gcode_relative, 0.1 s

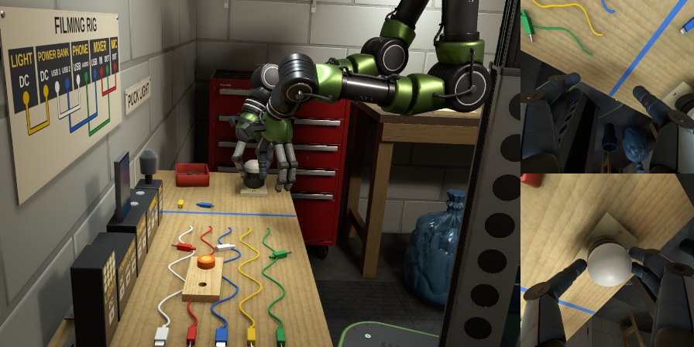R 489 128 865, -6 -13 -99, -42 -90 15, 56, tips 0 -37 145, 12 36 147, -12 36 147. L 377 317 908, 0 0 -100, 74 -67 0, 70, tips 0 44 145, 12 -43 147, -12 -43 147. Camera 89 1283 1232, 30 -91 -30, -94 -33 5

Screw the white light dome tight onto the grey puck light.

T1 G91 G1 X-0.1 Y-0.5 Z-0.7 A0.2 B-0.1 C12.0 S64.8
T2 G91 G1 X0.0 Y0.0 Z0.0 A0.0 B0.0 C0.0 S69.6
